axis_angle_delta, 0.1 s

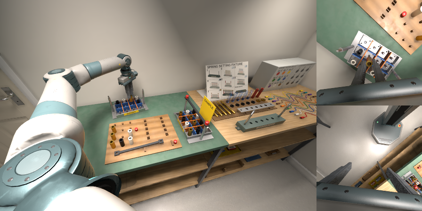R 444 -274 330, 0 0 -100, 0 100 0, 128. L 572 651 116, 0 0 -100, -99 -17 0, 23. Base. Head 37 39. Camera 123 53 604, 62 47 -63, 60 -80 0

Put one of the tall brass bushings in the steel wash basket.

right position: 0.0 0.0 0.0; rotation: 0.86 -0.51 0.07 0.1
left position: 0.0 -0.1 -0.2; gripper: 1.5
base: 0.0 0.0 0.0
